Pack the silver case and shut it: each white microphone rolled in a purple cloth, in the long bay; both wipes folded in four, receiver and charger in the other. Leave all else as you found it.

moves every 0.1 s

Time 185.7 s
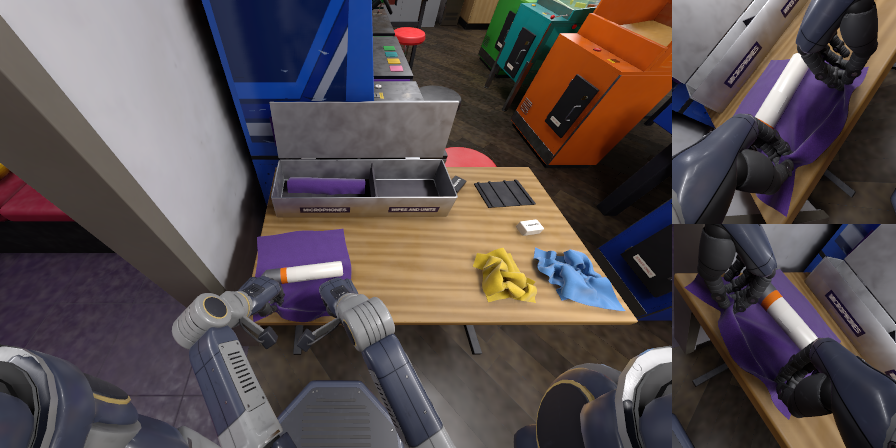C552 R499659308500600500458500591000t515549621i521557626m504551623r488550621l472552610e545627218 L462659309500600500458500409000t517453621i522442626m505446625r488449621l472447610e492616226 E500552

R500500493t503514493 L501500493e506495498
R500500493l500499500 L500500493e507494499
R500499493 L500500493e509493501
R500500493 L500500493e510492501
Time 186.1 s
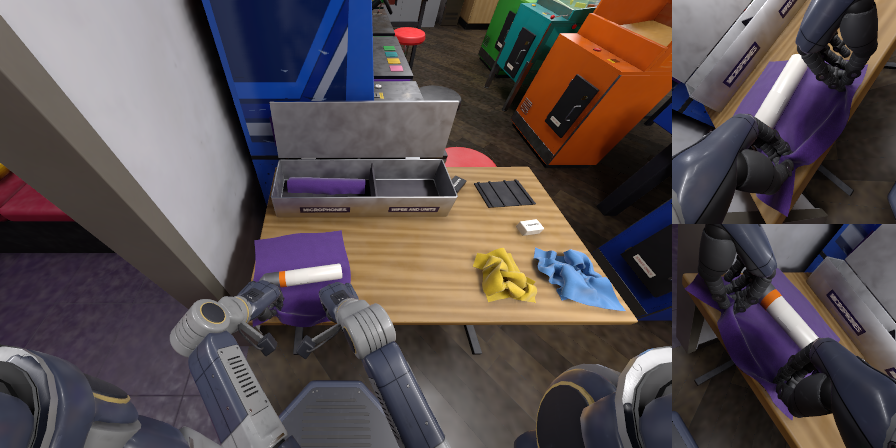C552 R499658305500600500458500591000t515549620i522557626m504551623r488550621l472551610e544626214 L462658306500600500457500409000t517453621i522442626m505446625r488449621l472447610e496613225 E500552

R501500493 L500500493e510492502
R500500492 L500499492e510491502
R500500492 L500499492e510491502
R500499492 L500499492e507493500
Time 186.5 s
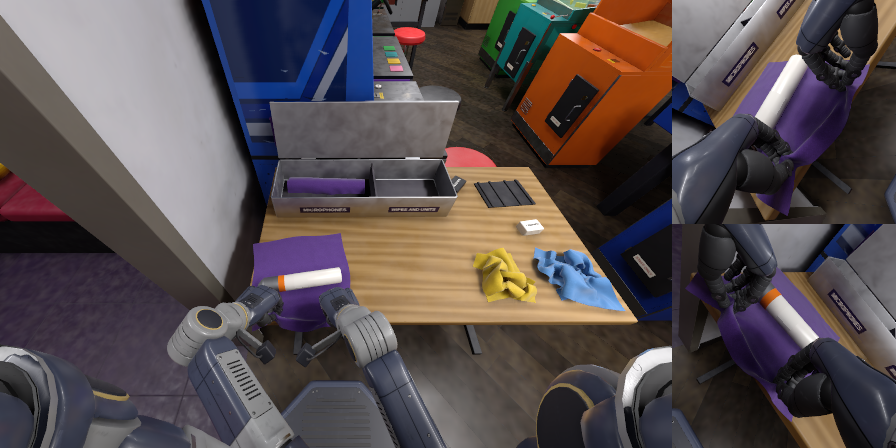C552 R499659302500600500458500591000t515549620i522557626m504551623r488550621l473551610e543624211 L462658303500600500458500409000t517453621i522442626m505446625r488449621l472447610e500610226 E500552

R500499492 L500500492e505494498
R500500492 L500500492e506494499
R500500491 L500500492e508492501
R500500492 L500500492e509491503
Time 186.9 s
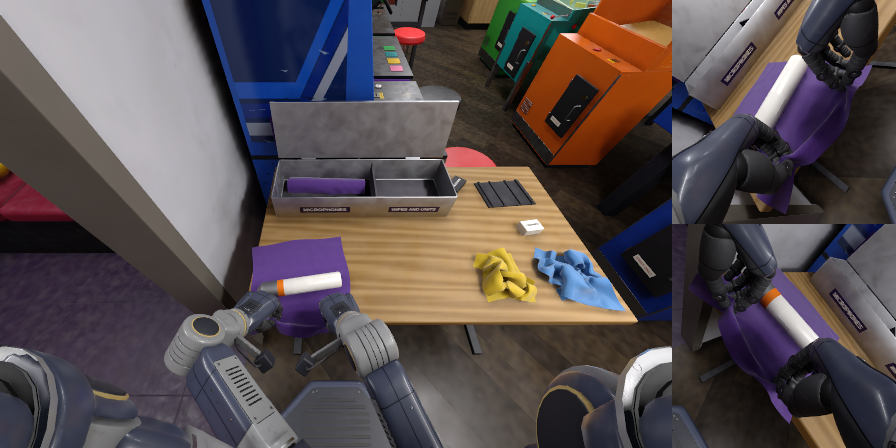C552 R499658298500600500458500591000t515549620i522557626m504551623r488550621l473551610e543622207 L462658300500600500457500410000t517453621i522442626m505446625r488449621l472447610e503606226 E500552

R500500493 L500500493e508492503
R500500495 L500500495e505495502
R500499496 L500500496
hold
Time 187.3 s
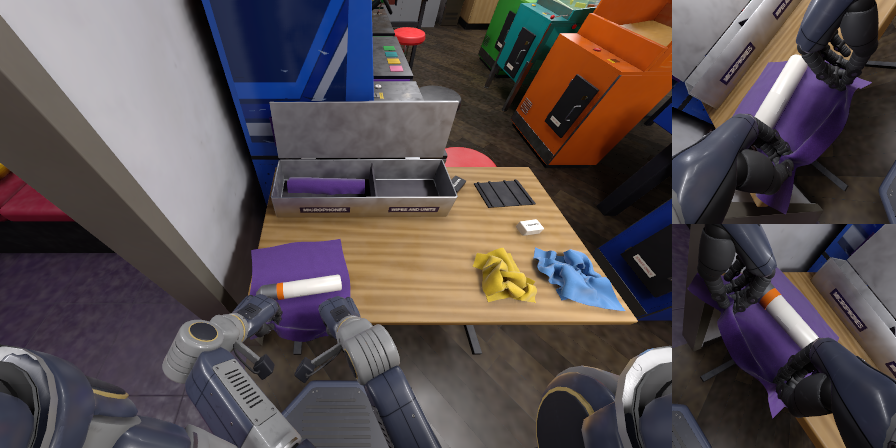C552 R499658297500600500458500591000t515549620i522557626m504551623r488550621l473551610e543620204 L462659298500600500457500409000t517453621i522442626m505446625r488449621l472447610e505604226 E500552

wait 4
L500500500
hold
hold
R500500498
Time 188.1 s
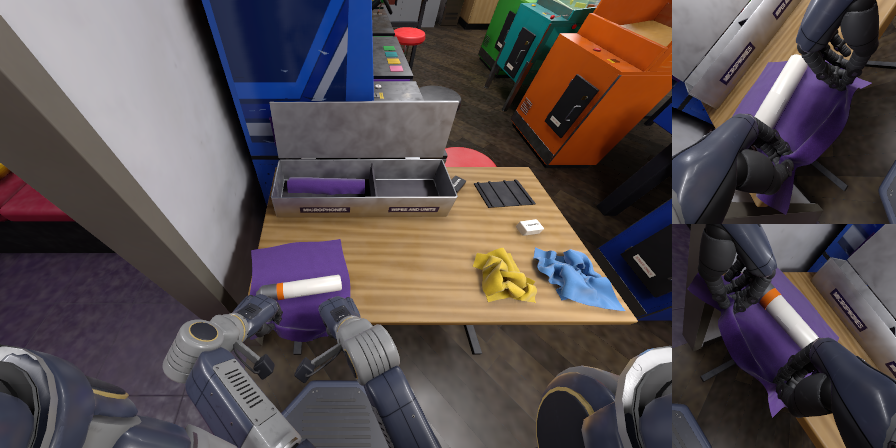C552 R499658297500600500458500591000t515549620i522557626m504551623r488550621l473551610e543620204 L462659298500600500457500409000t517453621i522442626m505446625r488449621l472447610e505604226 E500552

R500500497
R501500496 L501500499
R501499495 L502500499
R501499494
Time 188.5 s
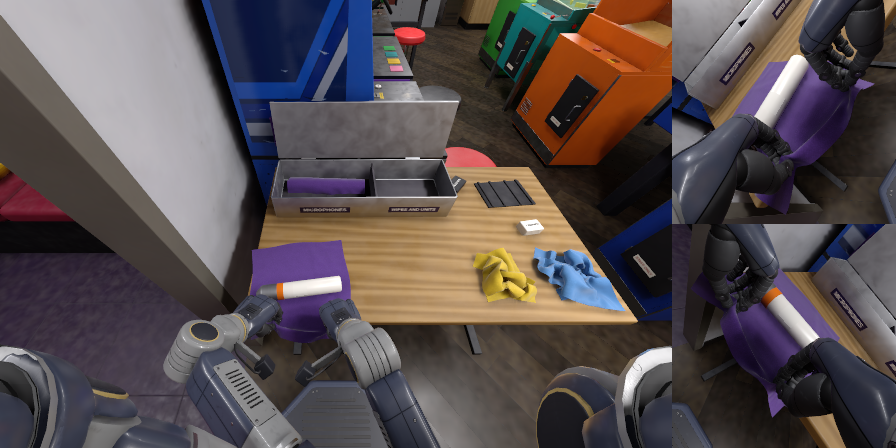C552 R500658295500600500458500591000t515549620i522557626m504551623r488550621l473551610e544619203 L463659298500600500457500409000t517453621i522442626m505446625r488449621l472447610e505604226 E500552

R501500494 L501500500
R501500494 L501500500
R501499495 L502500499
R501499495 L502499499
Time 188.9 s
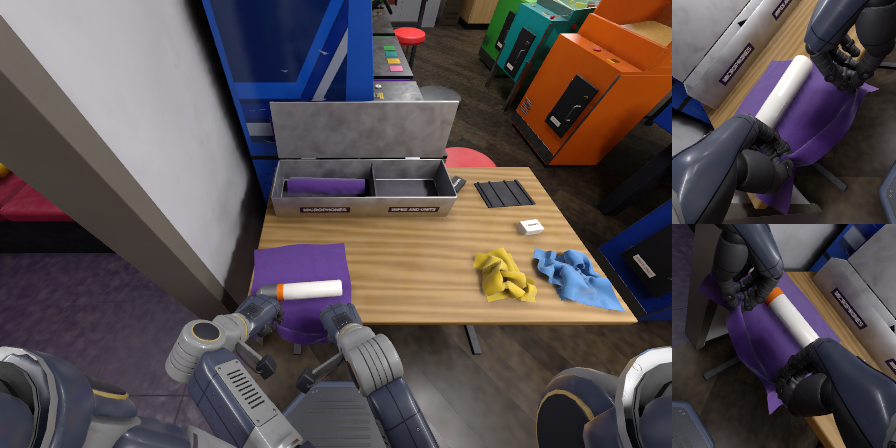C552 R500658293500600500458500591000t515549620i522557626m504551623r488550621l473551610e544617200 L463659298500600500457500409000t517453621i522442626m505446625r488449621l472447610e506603226 E500552

R502500495
R501500495 L501500500
R501500495 L501500500
R501500496
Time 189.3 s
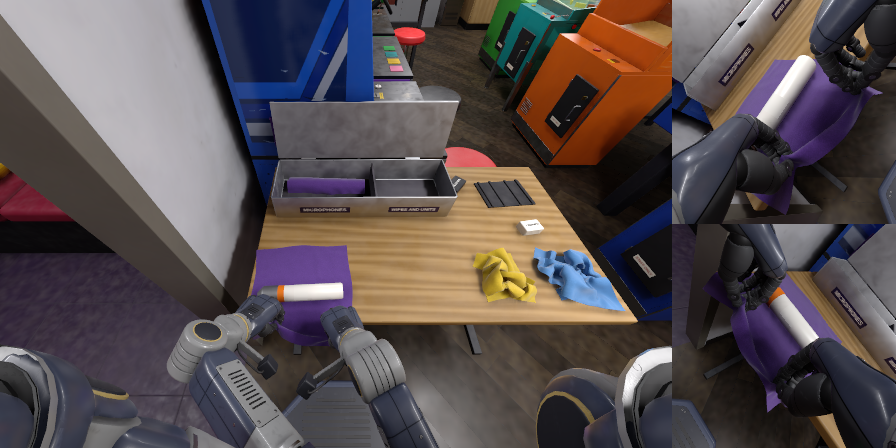C552 R501658291500600500458500591000t515549620i522557626m504551623r488550621l473551610e545616198 L464659298500600500457500409000t517453621i522442626m505446625r488449621l472447610e506603226 E500552

L501500499
R500499499
hold
hold
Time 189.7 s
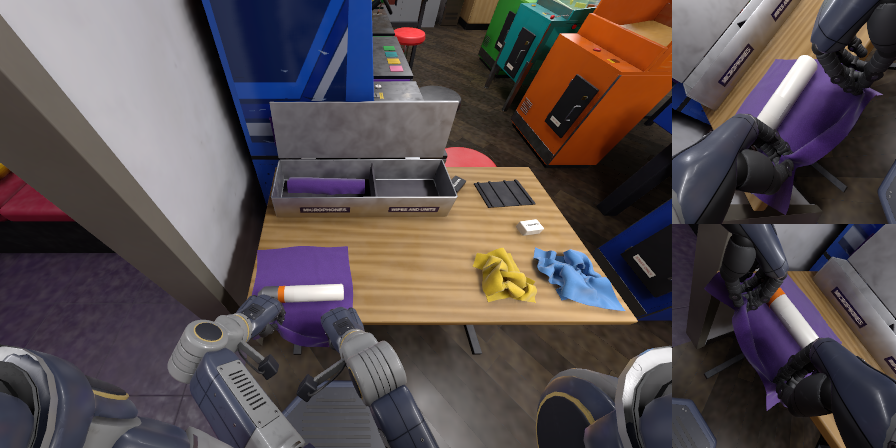C552 R501658291500600500458500591000t515549620i522557626m504551623r488550621l473551610e545615197 L464659298500600500457500410000t517453621i522442626m505446625r488449621l472447610e506603225 E500552

hold
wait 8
Re509505505
Re515509508
Re515509509 L500499500
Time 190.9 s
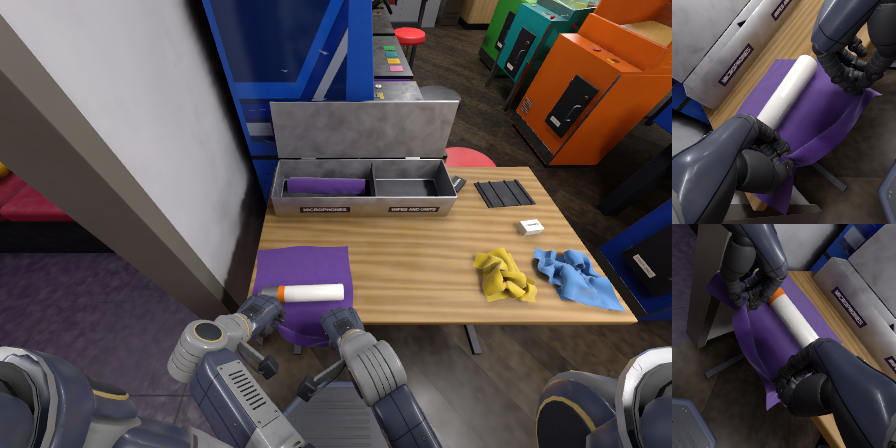C552 R501658291500600500458500591000t515549620i522557626m504551623r488550621l473551610e548617199 L464659298500600500457500410000t517453621i522442626m505446625r488449621l472447610e506602225 E500552

R500497500499500500500 L499497500
R499494501498500500500 L498495501499500500500
R498490503498500500500 L498493502498500500500
R498487504497500501500 L497492502498500500500
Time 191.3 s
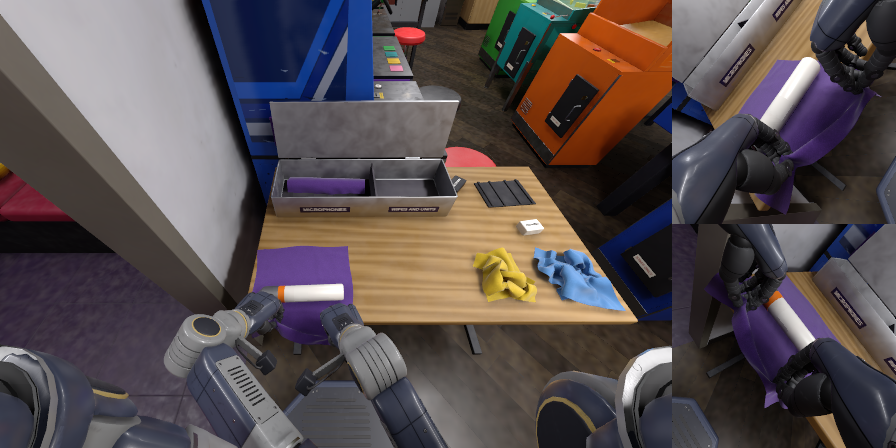C552 R500655292500600497458503591000t515549620i522557626m504551623r488550621l473551610e549620203 L463656299500600498457498410000t517453621i522442626m505446625r488449621l472447610e505604226 E500552

R499486504497500501500 L497491503e498505508
R499487505 L498491503499500499500e498505509
R499487506498500501500 L498491503498500499500e496506508
R499487507497500501500 L498490504
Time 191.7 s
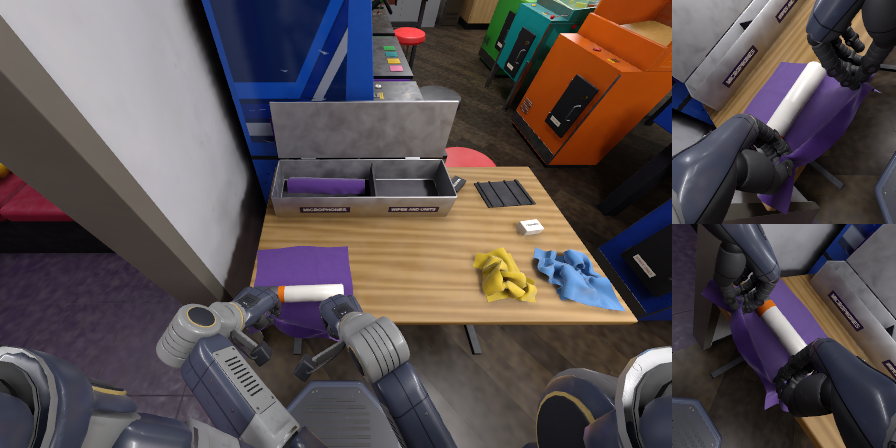C552 R500649294499600493458505591000t515549620i522557626m504551623r488550621l473551610e548624210 L462653300501600495457496410000t517453621i522442626m505446625r488449621l472447610e504607229 E500552

R498488508497500501500 L498491505499500499500
R498490508498500501500 L498492505498500499500
R499490509497500501500 L498493506
R499490510497499501500 L498494506498500500500
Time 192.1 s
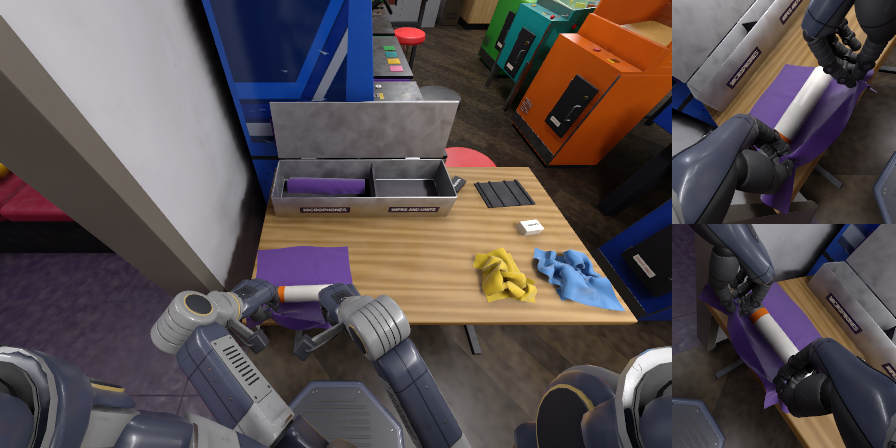C552 R499645297497599490458508590000t515549620i522557626m504551623r488550621l473551610e549629222 L462649302501600494457495410000t517453621i522442626m505446625r488449621l472447610e501610233 E500552

R500491512497499501500 L498494507498500499500
R500492512497500501500 L498494508498500499500
R499493512497500501500 L499495509498500500500
R499495512496500500500 L499496509498500500500e492509513
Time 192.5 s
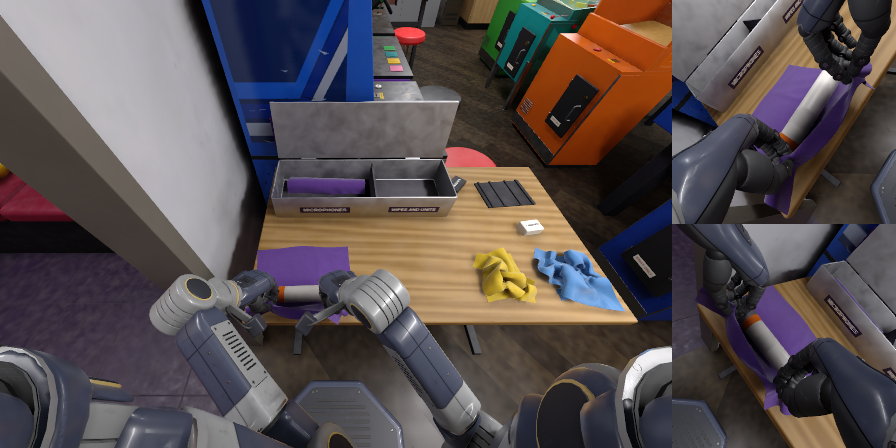C552 R499642303496599485457512590000t515549620i522557626m504551623r488550621l473551610e558633242 L461647306502599490457491410000t517453621i522442626m505446625r488449621l472447610e497615237 E500552

R500496513496500500500 L498497509498500499500e492508514
R500497513497500501500e516494535 L498498509498500499500e490509512
R500497513497499501500m500497499e511494528 L498499509498500500500e487510509
R499498513497499500500 L498499508498500500500e484512507
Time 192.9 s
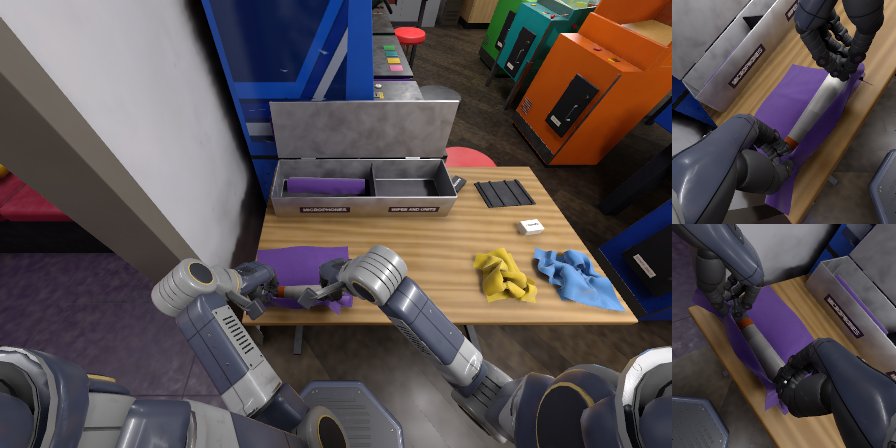C552 R499640309496598479457517588000t515550620i522557626m504551623r488550621l473551610e566630260 L460646310502599486457488410000t517453621i522442626m505446625r488449621l472447610e492619242 E500552

R499497514497500500500 L499499509498500499500e482512507
R499498514497500501500r500499500 L499500509498501499500e481511507
R500499514497500501500i498483493 L498500510e482510507
R500499513497500500500 L499499509499500500500e482509508
